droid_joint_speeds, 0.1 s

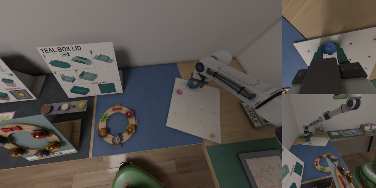R joints 24 73 -105 72 78 -71 42, 937 69 24, 0 0 -100, 17 -99 0, 45. Torso joints 479. Base. Head 29 66. Camera 495 224 575, 36 20 -91, 48 -88 0

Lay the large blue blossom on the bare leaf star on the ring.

[0.00, 0.00, 0.00, 0.00, 0.00, 0.00, 0.00, 0.55, 0.000, 0.000, 0.000, 0.00, 0.00, 0.00]
